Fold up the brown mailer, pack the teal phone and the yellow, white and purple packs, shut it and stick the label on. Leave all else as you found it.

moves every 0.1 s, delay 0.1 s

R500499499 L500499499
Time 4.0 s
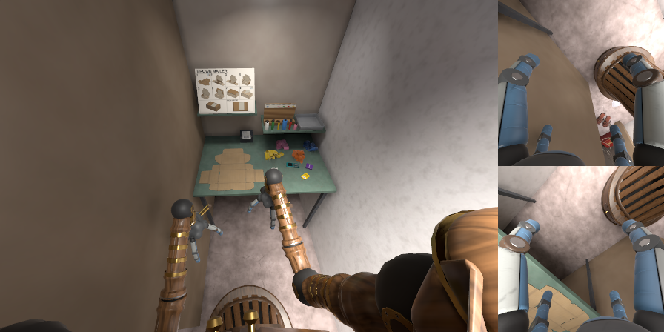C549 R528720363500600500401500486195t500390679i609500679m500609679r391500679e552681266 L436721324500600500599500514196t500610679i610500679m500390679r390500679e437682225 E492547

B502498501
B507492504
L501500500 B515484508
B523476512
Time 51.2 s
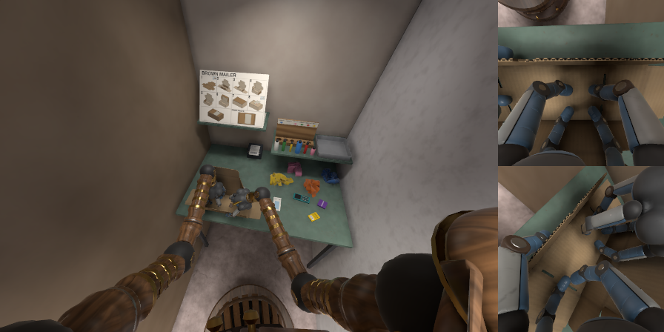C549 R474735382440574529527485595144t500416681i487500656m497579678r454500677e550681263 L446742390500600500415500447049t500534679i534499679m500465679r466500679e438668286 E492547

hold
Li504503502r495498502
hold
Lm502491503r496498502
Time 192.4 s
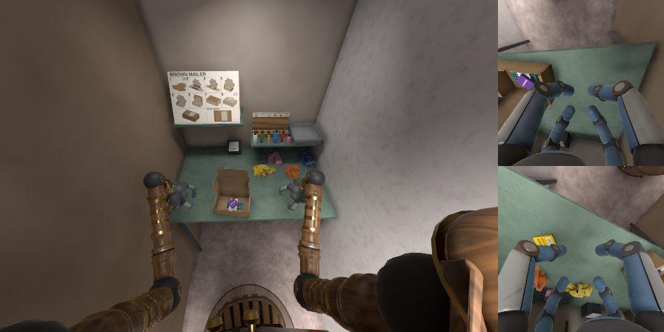C549 R565715379485596525406478526082t500449679i551500679m500551679r449500679e550681265 L414710370519595524428530438044t500532679i532500679m500469679r468500679e430678259 E492547

R538504530499493498500
R533514527497494496500
R525525521494495493500e497484538
R512534512492498491500e497489525
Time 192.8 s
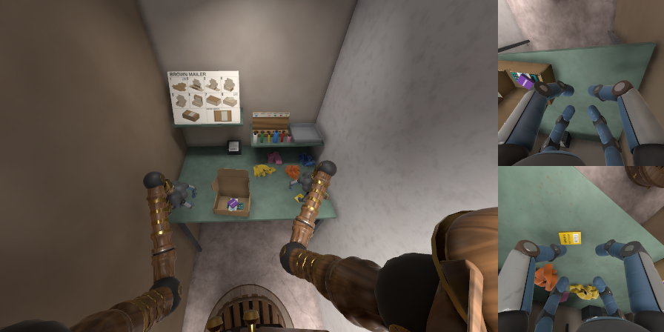C549 R581719391483596521403480515082t500449679i551500679m500551679r449500679e542673288 L414710370519595524428530438044t500532679i532500679m500469679r468500679e430678259 E492547

R502536505491500490500e498493514
R499523500494500493500e499497507
hold
R499499499
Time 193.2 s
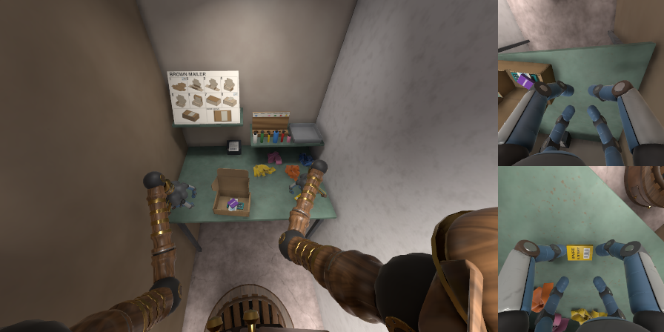C549 R584732394492599508401491514082t500449679i551500679m500551679r449500679e542670296 L414710370519595524428530438044t500532679i532500679m500469679r468500679e430678259 E492547

hold
R500502499500500499500t500503500i497500500m500497500r503500500
R501512500497500497500t500505500i495500500m500495500r505500500
R501522500494500495500i495500500m500495500r505500500
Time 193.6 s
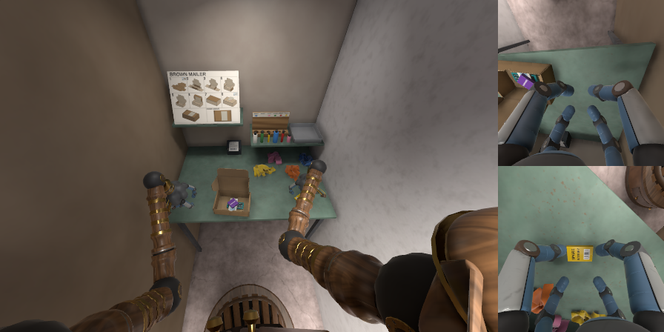C549 R584733394494599508401493514080t500450679i550500679m500550679r450500679e542670295 L414710370519595524428530438044t500532679i532500679m500469679r468500679e430678259 E492547

R500521500494499496500t500505500i495500500m500495500r505500500
R500514499496500497500t500505500i495500500m500495500r505500500
R500507498499500498500t500505500i495500500m500495500r505500500
R500503498t500505500i495500500m500495500r505500500
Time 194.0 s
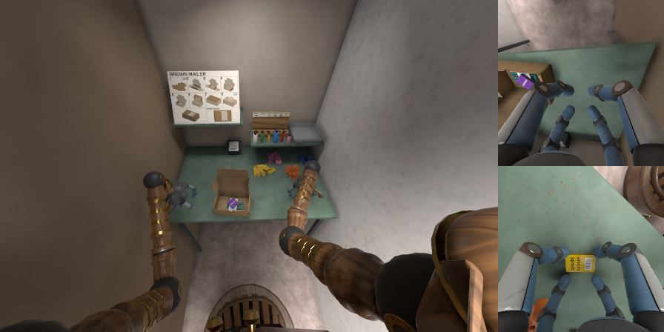C549 R585741394499600500401499514067t500457679i544500679m500544679r456500679e542668299 L414710370519595524428530438044t500532679i532500679m500469679r468500679e430678259 E492547

R500501499t500505500i495500500m500495500r505500500
Rt500501499i498500499m500498499r502500499
Rt500503498i494500497m500494497r506500497
Rt500504498i493500497m500492497r507499497
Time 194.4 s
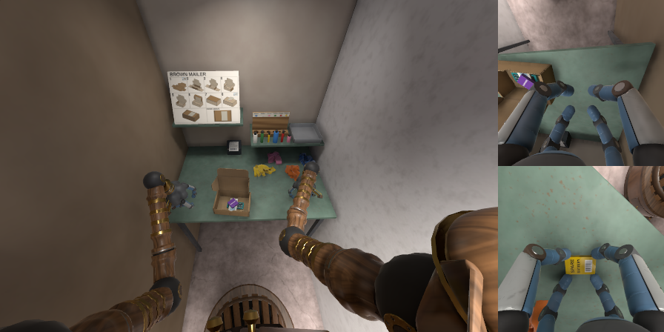C549 R585742395500600500401500514061t500460679i540500679m500541679r459501679e543668299 L414710370519595524428530438044t500532679i532500679m500469679r468500679e430678259 E492547

Ri494501498m501494498
Rt500504499
Ri495502499
Rr505498499
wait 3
R500500499
R500497499m503496499r504497499
R500495499
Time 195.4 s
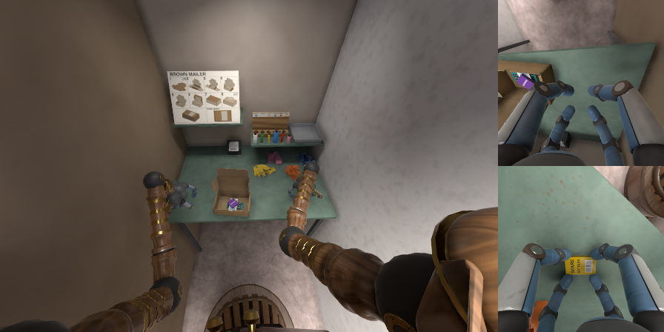C549 R585742395500600500401500514058t500461678i539499678m499538678r461501678e543668299 L414710370519595524428530438044t500532679i532500679m500469679r468500679e430678259 E492547

R501493499501500501500i496503498r504497498
R501490498502500502500t500503499i494501498m500494498r506501498
R500485498504500503500t500504499i492501498m500493498r507501498
R501481497505500504500i491501497m500492497r507500497e497501496
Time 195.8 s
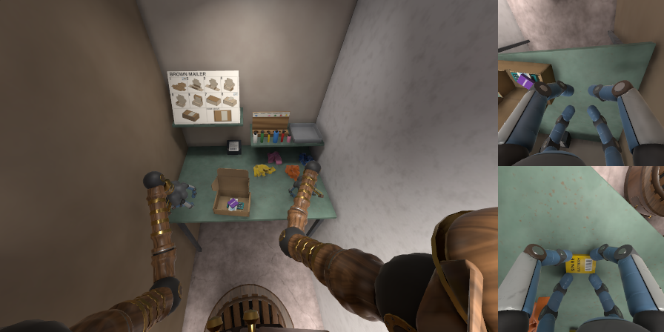C549 R585739394499600502401498514053t500464677i537499678m500537677r464500677e542669298 L414710370519595524428530438044t500532679i532500679m500469679r468500679e430678259 E492547

R501474497507500505500t500505498m502492497r507499497
R500471498508500506500
R500481498
R501494499501500502500i492503497
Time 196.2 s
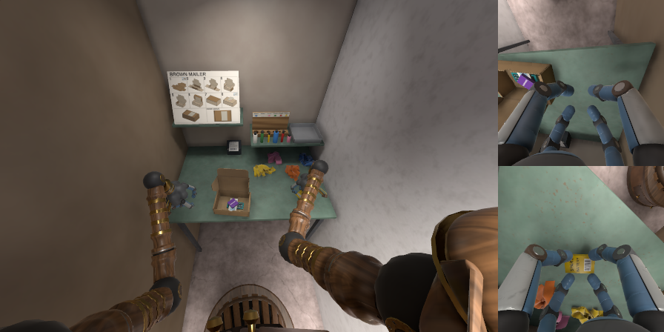C549 R585729394492599512401490513050t500465677i535497677m498535677r466502677e542671294 L414710370519595524428530438044t500532679i532500679m500469679r468500679e430678259 E492547

hold
hold
R499477497504500503500
R495457493508501506500
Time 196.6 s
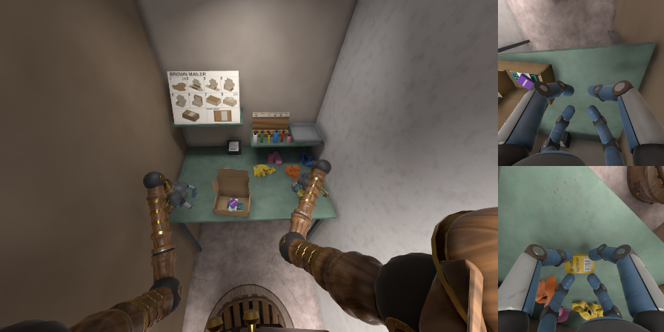C549 R585728394490599513402488513050t500465677i535497677m498535677r466502677e542671294 L414710370519595524428530438044t500532679i532500679m500469679r468500679e430678259 E492547

R482463482507504506500e495509478
R469478473504507504500e495513464
R463490470501509501500
R462498471499509501500
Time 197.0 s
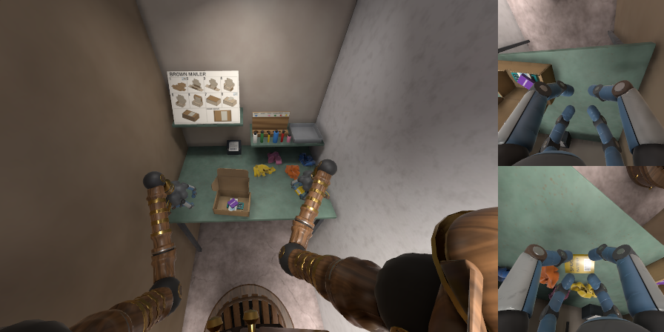C549 R577713388485596524404480518050t500465677i535497677m498535677r466502677e541675283 L414710370519595524428530438044t500532679i532500679m500469679r468500679e430678259 E492547

R461501470498508501500
R461501469498508501500
R460501469499508501500
R459501468499509501500
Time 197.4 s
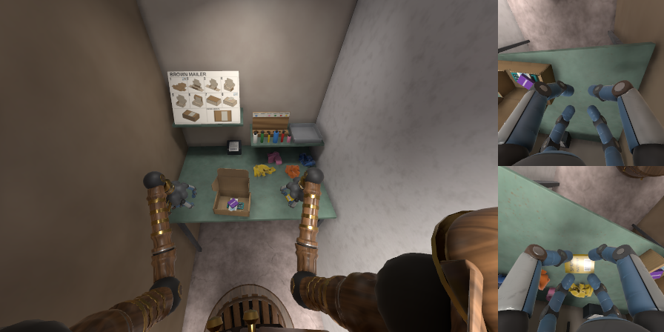C549 R560713376489596525407481531050t500465677i535497677m498535677r466502677e552681262 L414710370519595524428530438044t500532679i532500679m500469679r468500679e430678259 E492547

R457501470498509501500
R454501474498509501500
R451501481498509501500
R449500487498510501500
